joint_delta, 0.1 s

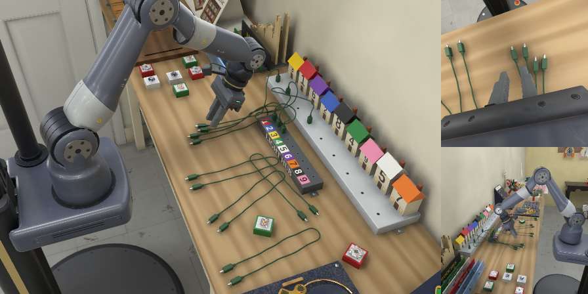R joints -11 46 78 4 84 8, 446 95 927, -48 -2 -88, -3 100 -1, 22. Torso joints 511. Base. Camera 117 -913 1848, 24 68 -70, 94 -33 0

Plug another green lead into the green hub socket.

R499504501501503500497 B500500500
